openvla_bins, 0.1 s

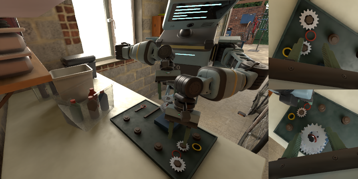R 154 34 569, -1 99 -14, -100 0 9, 60. L 166 186 473, -7 96 26, -85 -20 49, 45. Base. Camera 480, -5 -88 -46

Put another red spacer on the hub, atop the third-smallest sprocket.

132 130 130 128 128 126 121 129 138 128 128 119 123 104 128 128 128
